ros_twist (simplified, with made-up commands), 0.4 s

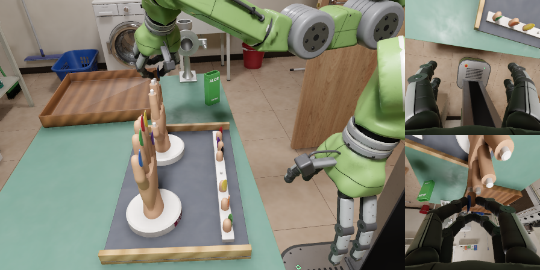R 615 -216 1092, 21 -55 -81, 94 34 2, 10, tips 18 -14 146, 18 12 146, -18 5 145, -18 -5 145. L 339 167 987, 14 -10 -99, 14 -98 12, 126, tips 18 74 147, 18 -74 147, -18 -74 147, -18 74 147. Base. Camera 543 454 1366, -5 -81 -59, -100 8 -3

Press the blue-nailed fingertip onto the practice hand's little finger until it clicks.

right_twist: {linear: {x: 0.001, y: 0.000, z: -0.020}, angular: {x: 0.00, y: 0.00, z: 0.00}}
right_gripper: {position: 0.000}
right_thumb: {thumb_x: 0.000, thumb_y: 0.000, thumb_z: 0.000}
right_index: {index_x: 0.000, index_y: 0.000, index_z: 0.000}
right_middle: {middle_x: 0.000, middle_y: 0.000, middle_z: 0.000}
right_ring: {ring_x: 0.000, ring_y: 0.000, ring_z: 0.000}
left_twist: {linear: {x: 0.000, y: 0.000, z: 0.000}, angular: {x: 0.00, y: 0.00, z: 0.00}}
left_gripper: {position: 0.126}
left_thumb: {thumb_x: 0.000, thumb_y: 0.000, thumb_z: 0.000}
left_index: {index_x: 0.000, index_y: 0.000, index_z: 0.000}
left_middle: {middle_x: 0.000, middle_y: 0.000, middle_z: 0.000}
left_ring: {ring_x: 0.000, ring_y: 0.000, ring_z: 0.000}
cmd_vel: {linear: {x: 0.000, y: 0.000}, angular: {z: 0.000}}
